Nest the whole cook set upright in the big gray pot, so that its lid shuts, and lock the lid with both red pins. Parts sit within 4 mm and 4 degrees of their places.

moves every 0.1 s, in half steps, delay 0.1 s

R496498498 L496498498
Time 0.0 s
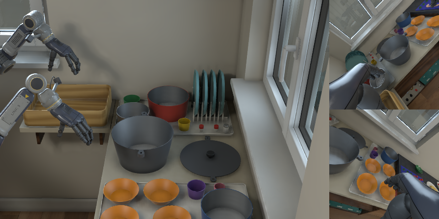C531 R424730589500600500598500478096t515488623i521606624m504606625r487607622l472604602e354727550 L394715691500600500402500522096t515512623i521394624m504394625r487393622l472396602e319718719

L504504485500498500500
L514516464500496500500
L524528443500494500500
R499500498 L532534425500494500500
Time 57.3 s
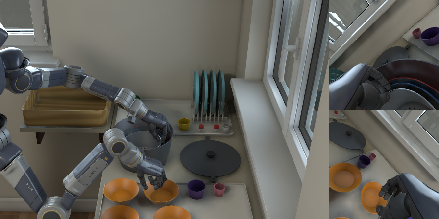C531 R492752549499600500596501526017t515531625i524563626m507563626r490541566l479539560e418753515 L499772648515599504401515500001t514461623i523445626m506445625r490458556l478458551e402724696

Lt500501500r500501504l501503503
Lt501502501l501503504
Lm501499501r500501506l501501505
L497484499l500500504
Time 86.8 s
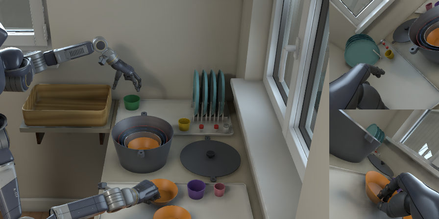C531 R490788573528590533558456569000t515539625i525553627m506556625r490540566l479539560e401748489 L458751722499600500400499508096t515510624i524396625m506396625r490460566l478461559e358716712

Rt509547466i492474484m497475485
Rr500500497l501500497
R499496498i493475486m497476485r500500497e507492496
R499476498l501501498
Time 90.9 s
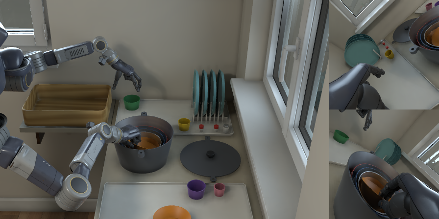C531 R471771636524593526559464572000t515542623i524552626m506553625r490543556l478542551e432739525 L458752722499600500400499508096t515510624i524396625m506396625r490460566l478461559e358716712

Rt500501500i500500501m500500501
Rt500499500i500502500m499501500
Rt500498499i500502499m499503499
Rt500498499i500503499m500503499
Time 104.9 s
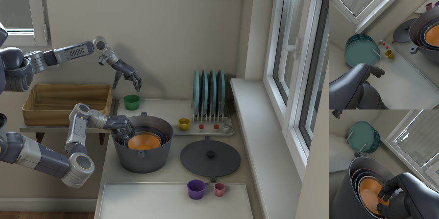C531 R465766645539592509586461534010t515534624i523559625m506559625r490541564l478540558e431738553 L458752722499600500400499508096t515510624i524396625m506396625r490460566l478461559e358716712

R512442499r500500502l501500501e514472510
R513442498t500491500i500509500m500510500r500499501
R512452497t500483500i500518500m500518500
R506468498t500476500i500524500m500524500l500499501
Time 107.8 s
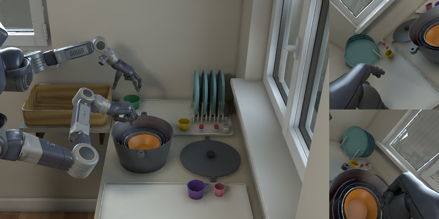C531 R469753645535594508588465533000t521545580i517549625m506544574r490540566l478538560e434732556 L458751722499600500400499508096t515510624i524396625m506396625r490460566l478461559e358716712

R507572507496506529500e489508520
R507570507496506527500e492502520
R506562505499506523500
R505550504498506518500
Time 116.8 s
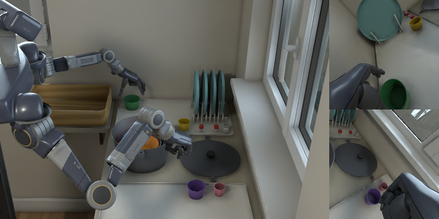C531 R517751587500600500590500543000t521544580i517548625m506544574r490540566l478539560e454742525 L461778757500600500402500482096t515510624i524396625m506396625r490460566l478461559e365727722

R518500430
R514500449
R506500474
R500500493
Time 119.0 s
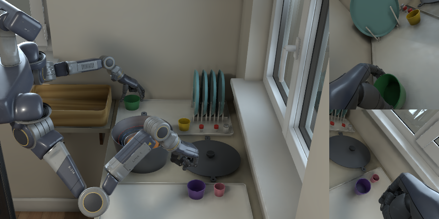C531 R521751573500600500590500543000t521544580i517548625m506544574r490540566l478539560e449742518 L461786757500600500402500482087t515504625i524403625m506403625r490460566l478461559e365731720

Li500506501m500505500
Li500506500m500505500
Lm500505500
Li500504500m500505500
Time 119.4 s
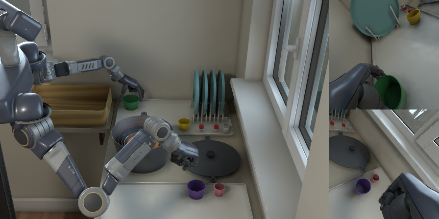C531 R521751573500600500590500543000t521544580i517548625m506544574r490540566l478539560e449742518 L461786757500600500402500482084t515509624i523409625m506409625r490460566l478461559e365731720

Li500506500m500505500
Lm501500500
Lt500495501i501500500m500501500
Lt500488503i500501501m500503500r500499499l501500499
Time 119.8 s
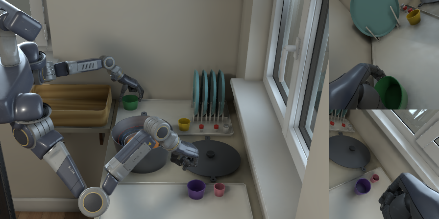C531 R521751573500600500590500543000t521544580i517548625m506544574r490540566l478539560e449742518 L461786757500600500402500482083t515509624i524412625m506411625r490460566l478461559e365731720

Lt501484503i499505500m500506499r500500497l501500497
Lt500485503i499508500m500508499
Li499509500r500500497l501500497
Lr500500497l501499498
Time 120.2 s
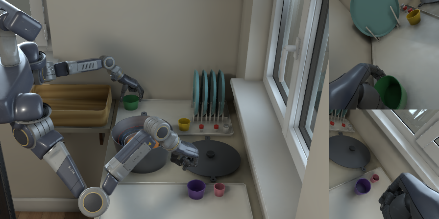C531 R521751573500600500590500543000t521544580i517548625m506544574r490540566l478539560e449742518 L461786757500600500402500482079t515506625i524411625m506412625r490460563l479461556e365731720

Lr500500497l501499498
Lr500500497l500500498
L498486497
L498462497i499507500r500499497l500500498
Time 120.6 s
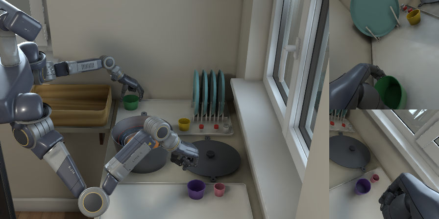C531 R521751573500600500590500543000t521544580i517548625m506544574r490540566l478539560e449742518 L461786757500600500402500482079t515506625i524412626m506412625r490460559l479460554e365731721

L503444479e492476510
L508442448e487476509
L512444422r499499499l500499499e486480507
L513446409e490482507
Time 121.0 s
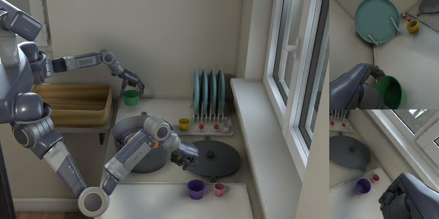C531 R521751573500600500590500543000t521544580i517548625m506544574r490540566l478539560e449742518 L463774747500600500402500482079t515506625i523412625m506412625r490459557l479460552e362726722

L515446405e497482507
L517446404t500487502r500499499l500499499e506480508
L517446404e517478510
L516448402e524478510
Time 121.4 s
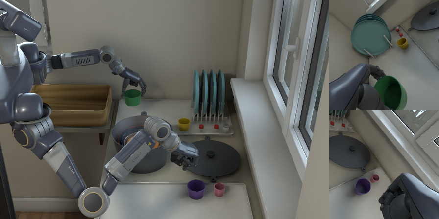C531 R521751573500600500590500543000t521544580i517548625m506544574r490540566l478539560e449742518 L466764729500600500402500482079t515506625i523412625m506412625r490458556l478459551e362723724

L517448404e534476511
L517448404e541476511
L516452402e550472510
L516456399
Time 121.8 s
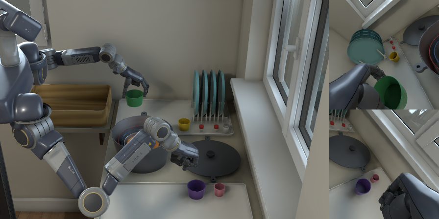C531 R521751573500600500590500543000t521544580i517548625m506544574r490540566l478539560e449742518 L470753708500600500402500482079t515505625i523412625m506412625r490458556l478458551e368718726

L517462397
L517470397
L517478394e582476493
L517484394e590478483
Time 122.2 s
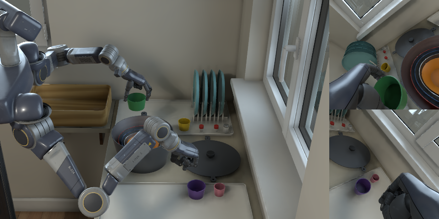C531 R521751573500600500590500543000t521544580i517548625m506544574r490540566l478539560e449742518 L474745686500600500402500482079t515505625i523412625m506412625r490458556l478458551e383713726

R497498499 L518490391e592482476
L518496391e594484468
L517500397
L514500403t499488502i500508500r500499500
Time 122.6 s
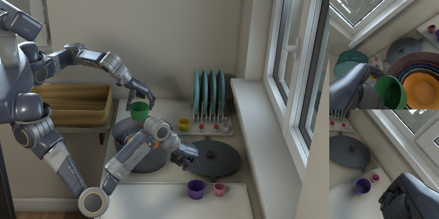C531 R521751573500600500590500543000t521544580i517548625m506544574r490540566l478539560e449742518 L479744660500600500402500482079t515505625i523412625m506412625r490458556l478458551e408708719

L510510426
L505528461
L500530486499502498500e505510494
Le498500501
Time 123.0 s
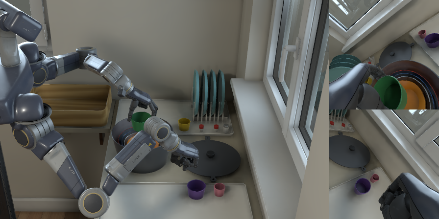C531 R521751573500600500590500543000t521544580i517548625m506544574r490540566l478539560e449742518 L480749649500600500401500483079t514505625i524412625m506412625r490457556l478458551e416710713

hold
L498498501500500500500
hold
L501510502
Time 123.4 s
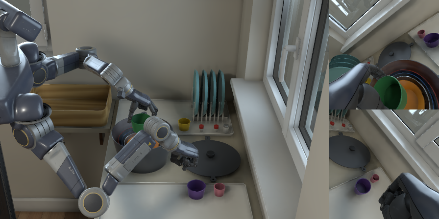C531 R521751573500600500590500543000t521544580i517548625m506544574r490540566l478539560e449743518 L480749649500600500401500483079t514505625i524412625m506412625r490457556l478458551e416709713

L502528503499498496500
L503548505
L501566502
L498572501t501489502i498506500
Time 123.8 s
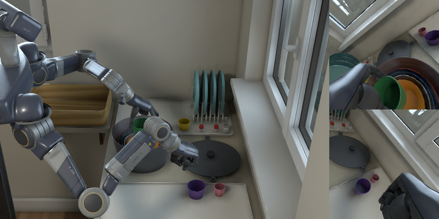C531 R521751573500600500590500543000t521544580i517548625m506544574r490540566l478539560e449743518 L482759650502600500402502482078t514505625i524413625m506412625r490457556l478458551e414716713

L498568501e487532499
L498556501e492520498
L497542499
L497532499
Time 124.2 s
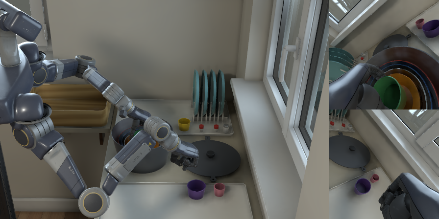C531 R521751573500600500590500543000t521544580i517548625m506544574r490540566l478539560e449742518 L482772650502600500402502482078t515505625i523413625m506412625r490457556l478458551e412722712

L497528499
L497520499
L497510499
hold
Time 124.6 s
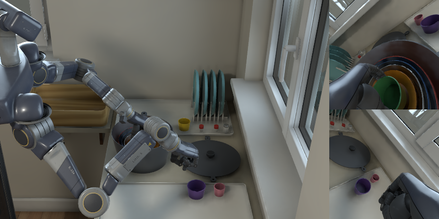C531 R521751573500600500590500543000t521544580i517548625m506544574r490540566l478539560e449742518 L481776650502600500402502482078t515505625i523413625m506412625r490457556l478458551e411724712

L498498501
hold
Lt500494501i500503500m500504500
Lt499500500i500500501m500501500
Lt500501500i500498500m500498500
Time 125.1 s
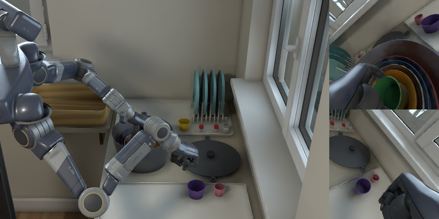C531 R521751573500600500590500543000t521544580i517548625m506544574r490540566l478539560e449742518 L482776650502600500402502482079t515506625i523413625m506412625r490457556l478458551e411724712

Lt500502500i500497500m500497500
Lt501502500i500496500m500496500
Lt501503499i500490500m500490500r500501502l500501501
Li500490500m500489500r500502504l501503503
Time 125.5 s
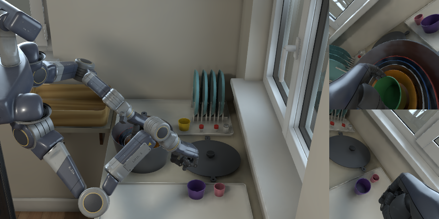C531 R521751573500600500590500543000t521544580i517548625m506544574r490540566l478539560e449742518 L482776650502600500402502482089t515509624i524406626m506406626r490457557l478459551e411724712

Li500492499r500501503l501502505
Lt500499500r500501506
Lt500497501l500500502
L497490499t500498501r500501505l500500502
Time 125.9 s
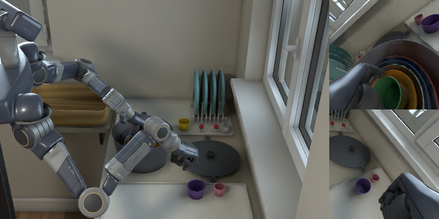C531 R521751573500600500590500543000t521544580i517548625m506544574r490540566l478539560e449742518 L482776650502600500402502482096t515510624i524398625m506398626r490459563l479461556e411724712

L497472499r500500502
L497452499r500500502l500500502
L497436499e512466507
L497428499l500500502e515458504
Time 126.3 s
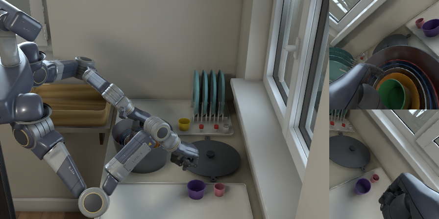C531 R521751573500600500590500543000t521544580i517548625m506544574r490540566l478539560e449742518 L481769650502600500402502482096t515509624i524398625m506398626r490460566l478461558e412722712

L499422498e515456504
L500426500t500491500i500510500m500508499l501500501
L498442501t500488500i500513500m500511499
L497462499t500489500i500511500m500512500
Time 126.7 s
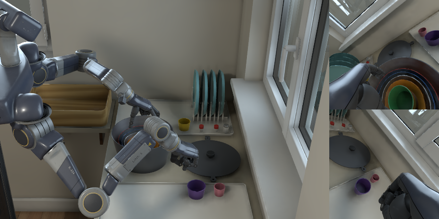C531 R521751573500600500590500543000t521544580i517548625m506544574r490540566l478539560e449743518 L482753650502600500402502482085t515503625i524405625m506402625r490460566l479461559e415713713

L497484499t500497500i500501500m500503500
Lt500491500i500505500m500506500r500500498l500500498
Lt500497500i500502500m500501500r499500500l500500501
Lt500492500i500505500m500504500r500500499l500500499
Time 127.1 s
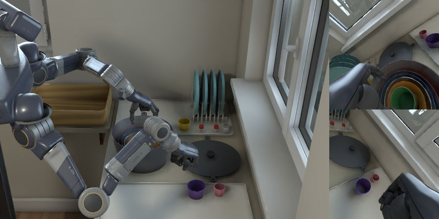C531 R521751573500600500590500543000t521544580i517548625m506544574r490540566l478539560e449742518 L481750650502600500402502482065t515492625i524413625m506412625r490460565l479461559e415711713

Lt500503500i500499500m501500500r500500501l500500501
hold
L498498501m500499500
Li500499500
hold
